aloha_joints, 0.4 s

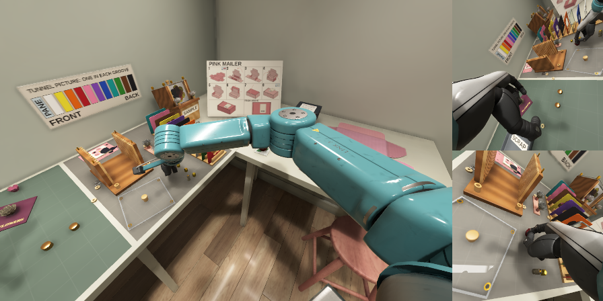R joints 96 19 -93 87 55 -76 76, 602 -54 20, -13 1 -99, 99 -5 -13, 0, tips 32 78 94, 29 109 121, 5 41 64. L joints 130 76 -99 119 85 -70 32, 506 321 202, 0 0 -100, -97 23 0, 38, tips 15 -11 114, 15 -83 115, 6 -43 74. Torso joints 197. Base. Head -28 40. Camera 191 -40 460, 68 -36 -64, -47 -88 0
[2.263, 1.332, -1.723, 2.082, 1.477, -1.219, 0.564, 0.39, 0.015, -0.011, 0.114, 0.015, -0.083, 0.115, 0.006, -0.043, 0.074, 1.682, 0.331, -1.622, 1.511, 0.965, -1.324, 1.327, 0.00, 0.032, 0.078, 0.094, 0.029, 0.109, 0.121, 0.005, 0.041, 0.064, 0.197, 0.000, 0.000, 0.000, -0.489, 0.698]

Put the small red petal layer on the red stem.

[2.264, 1.332, -1.722, 2.082, 1.478, -1.221, 0.564, 0.39, 0.015, -0.010, 0.114, 0.015, -0.083, 0.116, 0.006, -0.044, 0.073, 1.723, 0.333, -1.616, 1.514, 1.010, -1.344, 1.313, 0.00, 0.032, 0.078, 0.094, 0.029, 0.110, 0.121, 0.005, 0.041, 0.064, 0.197, 0.000, 0.000, 0.000, -0.489, 0.699]
